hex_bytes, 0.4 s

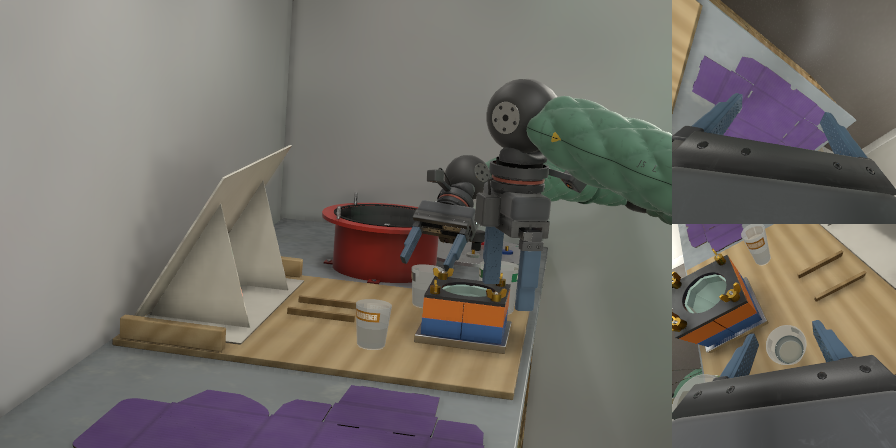R 199 476 1995, -37 64 -67, -87 0 49, 76. L 231 342 1318, 0 100 0, 19 0 -98, 110. Base. Camera 576, 1 21 98, 100 -7 0

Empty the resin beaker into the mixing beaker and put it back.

7B97EF84C80C8007F84E5800800800800800800000800800800
